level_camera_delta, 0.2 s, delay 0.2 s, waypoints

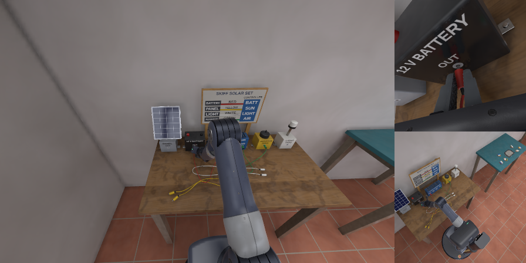R -11 701 670, -30 59 75, 91 42 3, 13. Base. Camera 754, 0 62 78, 100 0 0

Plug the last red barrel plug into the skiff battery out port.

R500500510500500499488 B500500500
